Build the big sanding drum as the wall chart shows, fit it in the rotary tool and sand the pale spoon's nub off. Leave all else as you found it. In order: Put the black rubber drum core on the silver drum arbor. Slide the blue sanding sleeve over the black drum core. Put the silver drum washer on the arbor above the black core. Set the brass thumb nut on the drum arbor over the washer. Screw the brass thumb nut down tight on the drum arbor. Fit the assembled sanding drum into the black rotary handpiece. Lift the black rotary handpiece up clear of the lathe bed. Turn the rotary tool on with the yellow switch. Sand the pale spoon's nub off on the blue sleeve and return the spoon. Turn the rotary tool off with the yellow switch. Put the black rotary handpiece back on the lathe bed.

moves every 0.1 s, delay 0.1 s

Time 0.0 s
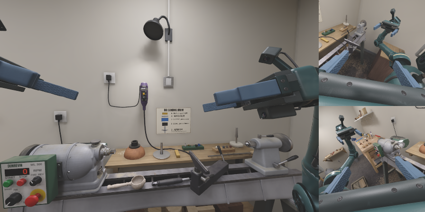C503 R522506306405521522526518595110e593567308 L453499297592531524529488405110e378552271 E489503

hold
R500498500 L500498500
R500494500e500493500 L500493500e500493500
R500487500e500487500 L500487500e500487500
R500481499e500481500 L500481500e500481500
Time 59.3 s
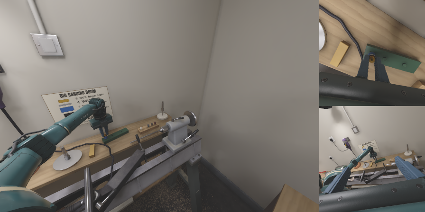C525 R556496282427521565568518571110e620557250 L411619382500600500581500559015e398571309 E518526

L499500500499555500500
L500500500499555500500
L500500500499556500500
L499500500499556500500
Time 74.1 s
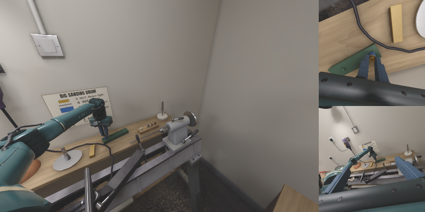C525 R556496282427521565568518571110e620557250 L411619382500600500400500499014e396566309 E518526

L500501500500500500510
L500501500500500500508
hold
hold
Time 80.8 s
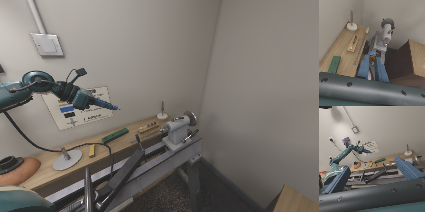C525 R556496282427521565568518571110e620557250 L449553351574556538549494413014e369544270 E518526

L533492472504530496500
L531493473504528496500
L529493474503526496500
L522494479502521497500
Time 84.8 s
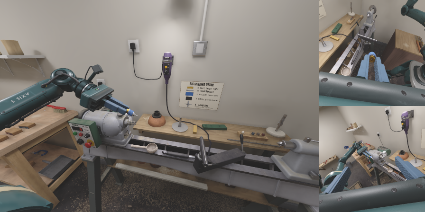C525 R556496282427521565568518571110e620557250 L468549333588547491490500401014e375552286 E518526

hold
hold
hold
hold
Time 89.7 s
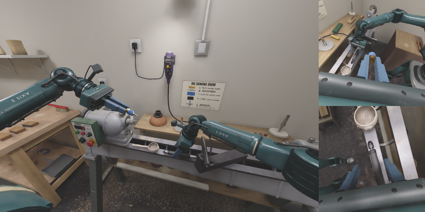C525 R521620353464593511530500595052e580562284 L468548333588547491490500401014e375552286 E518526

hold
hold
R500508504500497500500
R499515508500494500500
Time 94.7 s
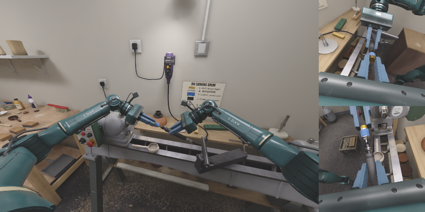C526 R512591357424565509511500599020e581564283 L491579358588546488487499401014e396570308 E518526

L503501500
L506503499
L507504499
L507503499
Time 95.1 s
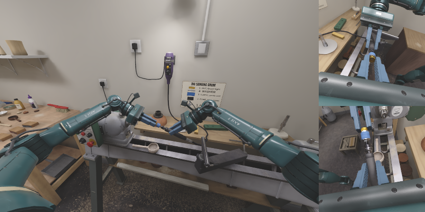C526 R513592357425565509511500599020e582564283 L493580358588546489488499401014e397570308 E518526

L508504498
L509505498
L511506497
L512506497
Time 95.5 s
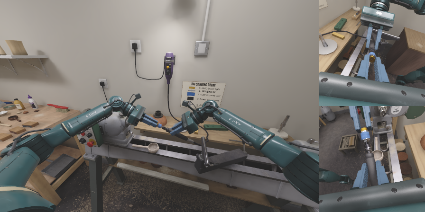C526 R514592357425566509512500599020e582564283 L494581358588546489488499401014e398571309 E518526

L513506496
L513506496
L512506496
hold
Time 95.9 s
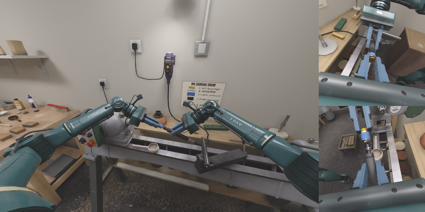C526 R515593357426566509512500599020e583563283 L496582358588546489488499401015e398571309 E518526

hold
L509504496
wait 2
L504502497
L500499497
L497498498
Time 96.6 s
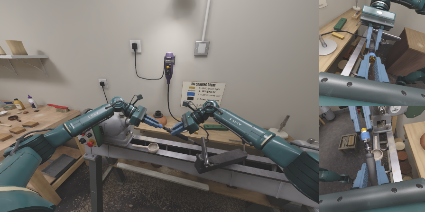C526 R514592357425566509512500599020e582563283 L495581358588546489488499401014e398571309 E518526

L495496499
L493496500
L492495500
hold
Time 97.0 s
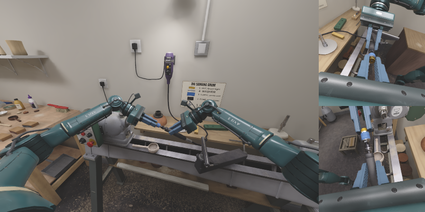C526 R512591357424565509511500599020e581563283 L493580358588546489488499401014e397571308 E518526

L496498501
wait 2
L500500501
L502501500501500500510
L502501500
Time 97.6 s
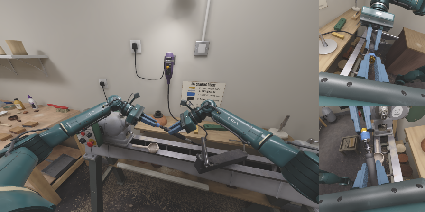C525 R512591357424565509511500599020e582564283 L493580358588546489488499401015e397571308 E518526

L501501500500500500500
hold
L498499500
L489494501
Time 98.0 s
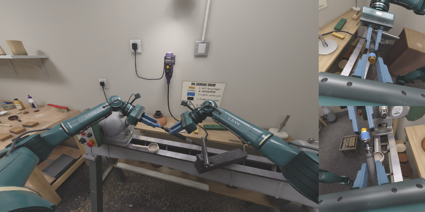C526 R512591357424565509511500599020e582564283 L493580358588546489488500401024e397571308 E518526

L480487502
L477473503
L480460503
L489452503
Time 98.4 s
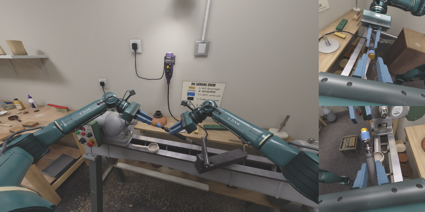C526 R512591357424565509511500599020e582564283 L485572359588545489488500401024e394566307 E518526

L498449504500498500500
L505449511500493500500
R501499501 L510453521501487499500
R506498504499502498500 L515460533501481498500
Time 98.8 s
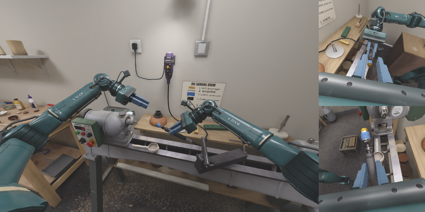C525 R512591357424565509511500599020e581563283 L485550363589546495495500400024e398559312 E518526

R513496509499503495500 L519467541502476497500
R519495513499505492500 L520471546502472497500
R523494515498506490500 L519474547502471497500e515480511
R524493516498506489500 L518475548503471497500
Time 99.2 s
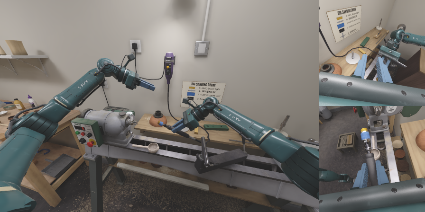C526 R519590361431571512517500599020e580558284 L493536380586542528530501405024e405551317 E518526

R524493517498506489500 L518475548503470497500
R524493517498507490500 L518475547502470497500
R524494516498507490500 L517475546502471497500
R521494513499505491500 L516475545503471498500
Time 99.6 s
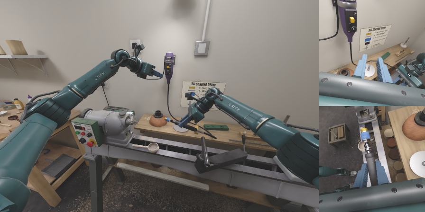C526 R529586368444581515527501596020e574550287 L501525400569538562567501426024e418541322 E518526

R516495510499504493500 L515476543503472498500
R509497506 L512481536503478498500
R503499502 L510489528502484499500
L507498521501491499500
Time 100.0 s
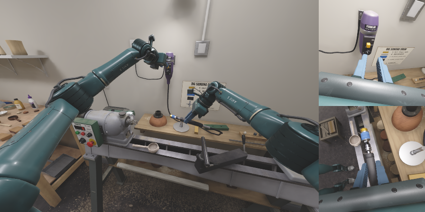C525 R535584372451586517532500595020e568547288 L507516417544534583588500453024e437532325 E518526

L506503515
L502504508
L501502503
L500501500
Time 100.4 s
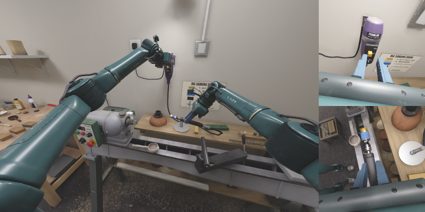C526 R535584372451586517532500595020e569547288 L509517422540534585591499458024e443532325 E518526

hold
hold
hold
hold
L501503508500499501500
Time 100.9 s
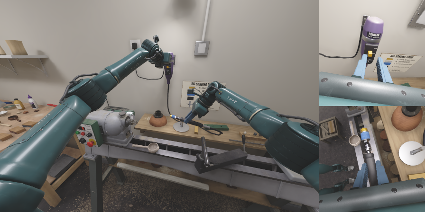C526 R535584372451586517532500595020e569547288 L509517422540534585591499458024e443532325 E518526

L502507516
L505508517
L506506515
L504503510
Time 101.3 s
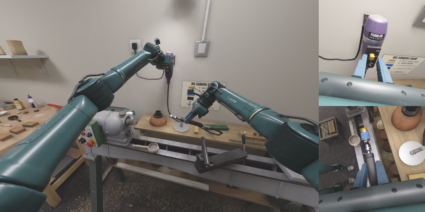C526 R535584372451586517532500595020e569547288 L510520429539534586591500459024e452531324 E518526

L502502505
L501501502
L500500501
hold
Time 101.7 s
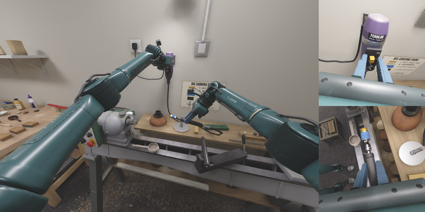C526 R535584372451586517532500595020e569547288 L511521430539534586591500459024e455531323 E518526

hold
L500500500500500500475
L500500500
hold
hold
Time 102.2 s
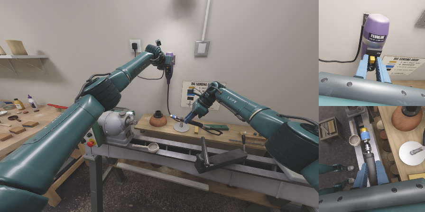C526 R535584372451586517532500595020e569547288 L511520430539534586591500459012e455531323 E518526

hold
L499500500500500501500
L499499500
L499497500
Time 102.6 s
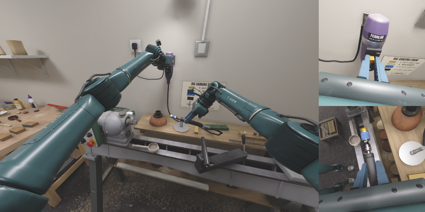C525 R535584372451586517532500595020e569547288 L511520430539534586591500459012e455530323 E518526

L499494500
L499492500
L499492500
L499493500
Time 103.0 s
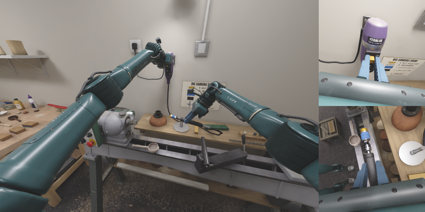C525 R535584372451586517532500595020e569547288 L511518430539535586591500459012e457528322 E518526

L499493500
hold
hold
hold
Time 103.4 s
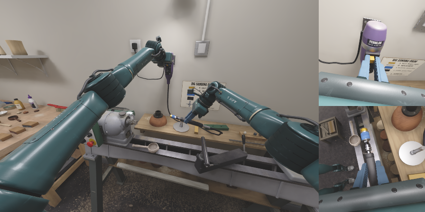C526 R535584372451586517532500595020e569547288 L511517430538535586591500459012e459527322 E518526

L499497500
L499499500501501501511
hold
hold
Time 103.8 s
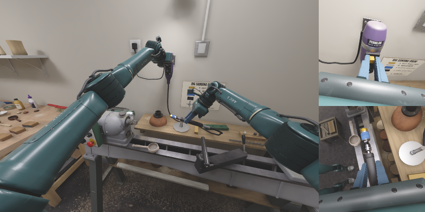C526 R535584372451586517532500595020e569547288 L511517430538535586591500459021e459527322 E518526

hold
L500500498
L496496490
L491493480
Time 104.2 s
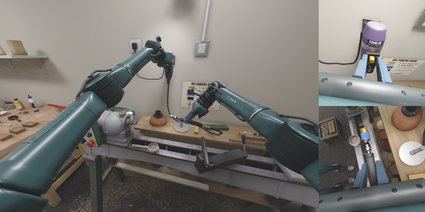C526 R535584372451586517532500595020e568547288 L510516429538535586591501459023e454528323 E518526

L485499471500504503500
L481509464499508507500
L479521462499512511500
L479531462498516515500
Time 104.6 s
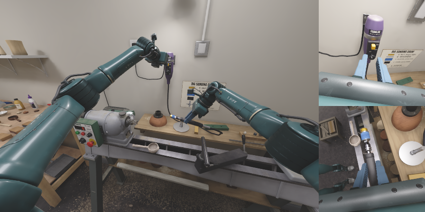C526 R535584372451586517532500595020e569547288 L503519414543538582586509450023e431533324 E518526

L478539464498519518500
L478541464498521519500
L477542464498521519500
L477542463498520519500
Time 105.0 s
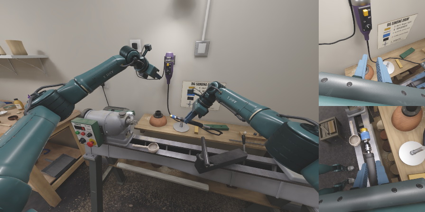C526 R535584372451586517532500595020e569547288 L493536399552553567564529428023e412541320 E518526

L477542463498520518500
L476541463497520518500
L475541464497520519500
L475541464498520519500
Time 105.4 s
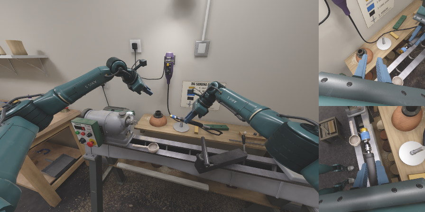C526 R535584372451586517532500595020e569547288 L483553383552568551531540414023e399546313 E518526

L476542464498520518500
L476543466498519517500
L478546470498517516500
L481549475498514513500e484507486
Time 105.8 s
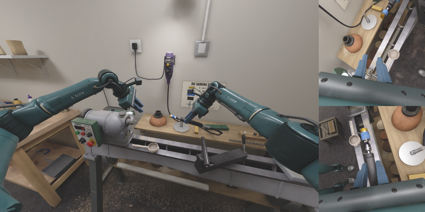C525 R535584372451586517532500595020e569547288 L472572369545581537496543410023e390550306 E518526

L486552481499511510500e487507487
L490554486499507506500
L494555491499504504500
L496555496
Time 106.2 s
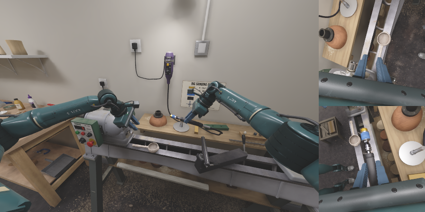C525 R535584372451586517532500595020e569547288 L468595363540586531481540410023e386554301 E518526

L499553499
L499550499
L500539500
L502526501
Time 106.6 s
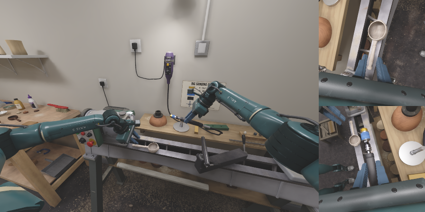C526 R535584372451586517532500595020e569547288 L467616363540587530481540410023e386559301 E518526

L502513502
L501505501
hold
hold
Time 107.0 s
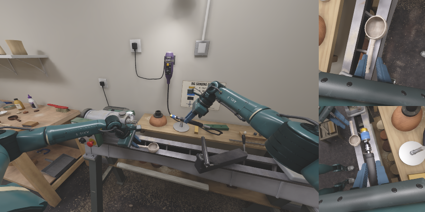C526 R535584372451586517532500595020e569547288 L468619363540586531481540410023e387561302 E518526

hold
L505505503
L509511506
L509515507
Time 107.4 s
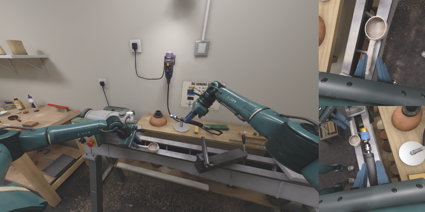C525 R535584372451586517532500595020e569547288 L470622365540587531481540410023e389562303 E518526

L507514506
L505512505
L505509504e506502505
L503507502e504498504
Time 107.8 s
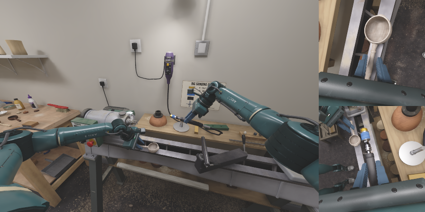C526 R535584372451586517532500595020e569547288 L472627367540587530481540410023e392564306 E518526

L502504501e502499502
L501502501
L501500501500499499497
L501500501500499499497
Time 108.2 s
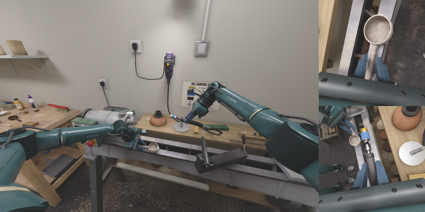C525 R535584372451586517532500595020e569547288 L473628367540586531482540410020e393564307 E518526

hold
hold
L500500500500500500480
hold
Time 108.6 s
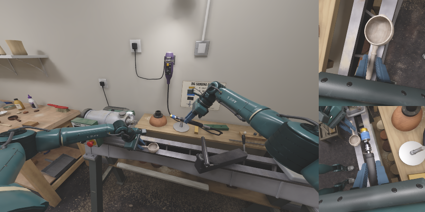C525 R535584372451586517532500595020e569547288 L473628367540586531482540410012e392564306 E518526

hold
hold
hold
hold
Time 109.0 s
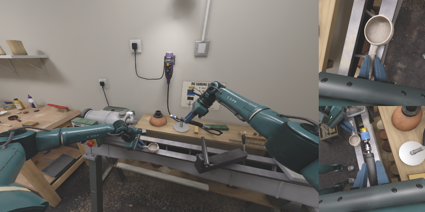C526 R535584372451586517532500595020e569547288 L473628367540586531482540410011e392564306 E518526

L499492497
L498484493
L498475489499499500500
L501469485497497499500
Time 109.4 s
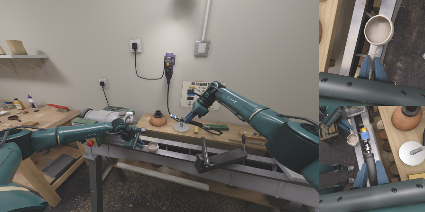C526 R535584372451586517532500595020e569547288 L472620364540587530483539410011e390562305 E518526

L508464482492491496500
L515461480486486493500
L520460480483482491500
L522462481482481491500
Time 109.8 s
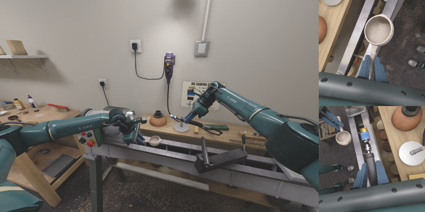C526 R535584372451586517532500595020e569547288 L478606356543588523503524403011e390558305 E518526

L522467482481481491500
L521472485481481491500
L520479488481480490500
L520484490481480490500e508495507
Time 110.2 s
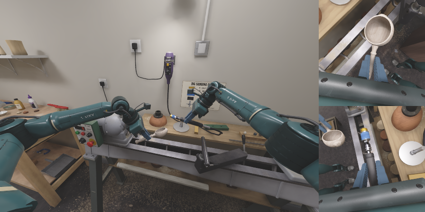C526 R535584372451586517532500595020e569547288 L487593349549586511532493406011e394556309 E518526

L520488492481481491500
L520489493482481491500
L519490494482481490500
L519490493482481490500
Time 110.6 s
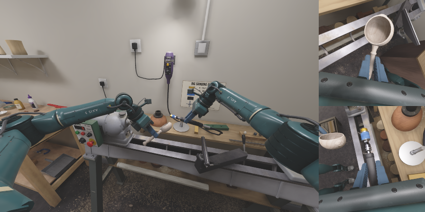C526 R535584372451586517532500595020e569547288 L495588346559581503554463424011e396555311 E518526

L519489493481480491500
L519489494481480491500
L519490494482481491500
L518490495483483491500
